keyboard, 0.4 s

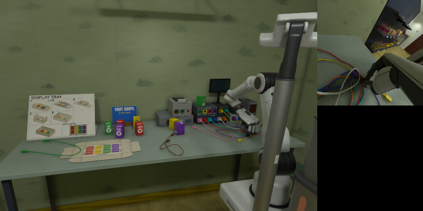R 628 550 1219, 6 100 6, 67 0 -74, 0, tips 28 52 177, 30 70 173, 9 62 106, -14 57 94, -31 56 84. Base. Camera 1391, 0 27 96, 100 -1 0

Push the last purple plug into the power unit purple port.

> a5 s4 e1 thumb 2 7 -1 index 0 -1 0
